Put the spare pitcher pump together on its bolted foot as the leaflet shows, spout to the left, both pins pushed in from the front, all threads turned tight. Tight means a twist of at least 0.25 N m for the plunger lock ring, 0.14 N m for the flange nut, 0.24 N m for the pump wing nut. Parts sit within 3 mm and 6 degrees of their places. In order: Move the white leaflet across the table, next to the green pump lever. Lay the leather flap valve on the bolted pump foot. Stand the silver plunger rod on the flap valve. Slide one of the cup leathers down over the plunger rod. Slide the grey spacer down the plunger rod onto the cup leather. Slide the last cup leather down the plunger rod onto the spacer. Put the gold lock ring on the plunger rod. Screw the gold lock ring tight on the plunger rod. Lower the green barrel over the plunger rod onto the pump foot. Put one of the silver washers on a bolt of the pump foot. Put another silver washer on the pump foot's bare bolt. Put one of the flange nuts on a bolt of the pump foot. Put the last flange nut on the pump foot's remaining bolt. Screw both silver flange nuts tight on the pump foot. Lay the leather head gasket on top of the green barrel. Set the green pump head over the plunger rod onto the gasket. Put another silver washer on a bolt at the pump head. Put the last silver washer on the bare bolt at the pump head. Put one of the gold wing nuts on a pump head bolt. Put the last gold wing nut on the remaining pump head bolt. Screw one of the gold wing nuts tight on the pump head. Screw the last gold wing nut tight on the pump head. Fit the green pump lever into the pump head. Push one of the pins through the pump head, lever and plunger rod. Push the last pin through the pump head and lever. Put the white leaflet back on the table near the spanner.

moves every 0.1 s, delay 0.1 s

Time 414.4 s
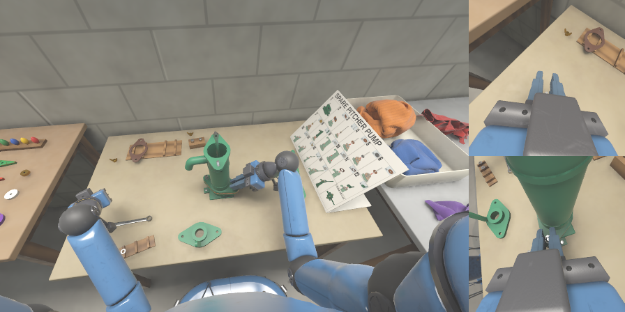C551 R499661343426567503505500600012e551653268 L379654329455564562581500558018e447656236

R500503500
R500502500
hold
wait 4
R500501500500504500500
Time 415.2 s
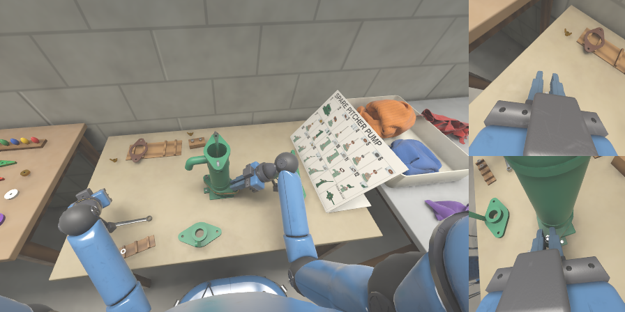C551 R499662343425567504505500600012e552654268 L379654329455564562581500558018e447656236

R500501500500508500500
R500501501500514500500
R500501501500521500500
R500501502499525500500
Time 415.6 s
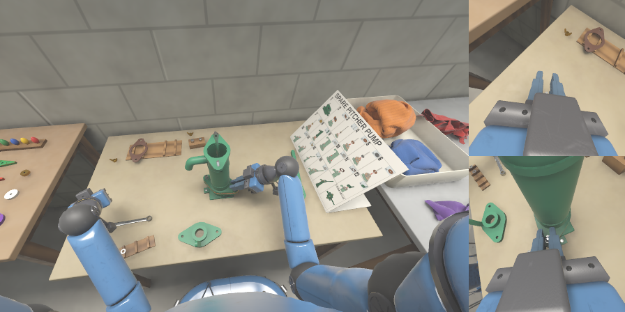C551 R499662343426566513518500598012e552654263 L379654329455564562581500558018e447656236

R500501502499526500500
R501501501499525500500
R501500501499522500500
R500500501499516500500
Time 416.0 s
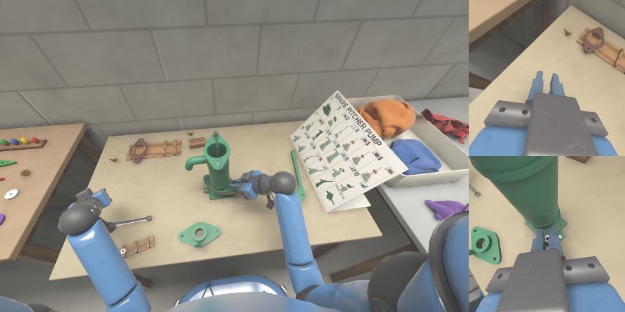C551 R499662344439567543557500582012e554656248 L379654329455564562581500558018e447656236

R500500500500511500500
R500500500
hold
hold
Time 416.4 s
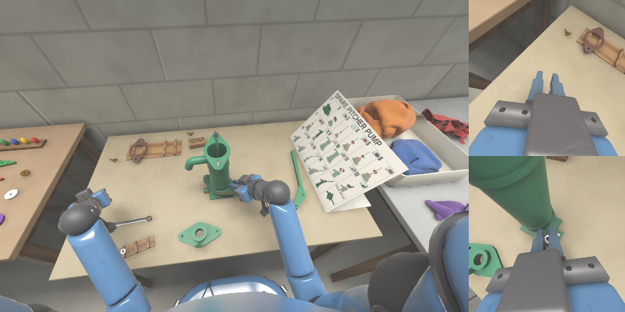C551 R500662344445567551568500573012e555655246 L379654329455564562581500558018e447656236

R500500500500500500510
R500500500500500500506
hold
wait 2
R500500500
